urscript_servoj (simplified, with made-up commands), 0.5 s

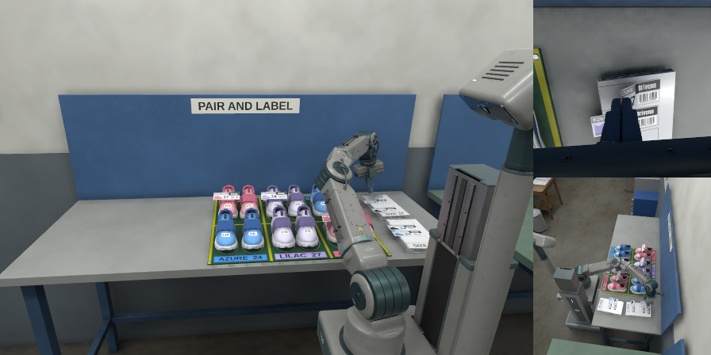R joints 79 62 -77 55 52 87 -45, -165 -624 58, -21 -3 -98, -98 -5 21, 0. Torso joints 297. Base. Camera 402 646 585, -9 -94 -34, -100 9 1
servoj([1.3748, 1.0786, -1.3456, 0.9616, 0.9113, 1.5171, -0.7918])
rq_move(255)
set_torso([0.297])
set_base([0.000, 0.000, 0.0000])

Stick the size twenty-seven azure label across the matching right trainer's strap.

servoj([1.2401, 0.9843, -1.5206, 1.0749, 0.8602, 1.3959, -0.8224])
rq_move(254)
set_base([0.000, 0.000, 0.0006])
